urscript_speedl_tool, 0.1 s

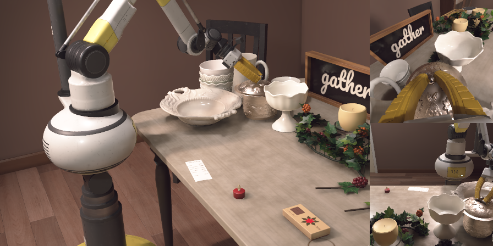R 259 707 2101, 73 65 -21, -26 -2 -97, 17. Camera 867, -3 39 92, 100 7 0

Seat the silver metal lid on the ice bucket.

speedl(in_tool([0.020, -0.026, 0.025, 0.00, 0.00, 0.00]), a=5)
rq_move(255)
